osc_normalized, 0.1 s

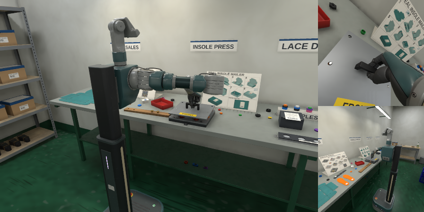R 465 -277 88, -6 -3 -100, 99 -12 -5, 0, tips 15 41 123, 24 55 125, 6 51 125, -10 43 56, -22 42 51. Base. Camera -795 -733 603, 81 47 -35, 49 -87 -4

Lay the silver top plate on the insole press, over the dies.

[0.000, 0.001, -0.010, 0.000, 0.000, 0.000, 1.00, 0.000, 0.000, 0.000, 0.000, 0.000, 0.000, 0.000, 0.000, 0.000, 0.000, 0.000, 0.000, 0.000, 0.000, 0.000, 0.000, 0.000, 0.000]
